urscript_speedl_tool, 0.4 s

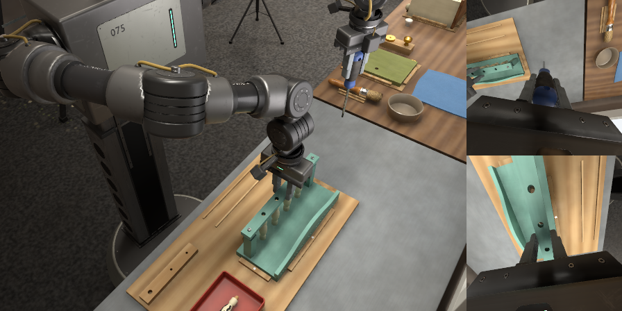R 105 786 602, 0 100 0, -79 0 61, 25. L 280 604 828, 0 100 0, 89 0 46, 32. Base. Camera 925, -1 74 67, 100 2 0

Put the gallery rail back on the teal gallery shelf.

speedl(in_tool([-0.003, -0.001, 0.019, 0.00, 0.00, -0.02]), a=5) # right
rq_move(255) # right
speedl(in_tool([0.000, 0.000, 0.000, 0.00, 0.00, 0.00]), a=5) # left
rq_move(255) # left
set_base([0.000, 0.000, 0.000])
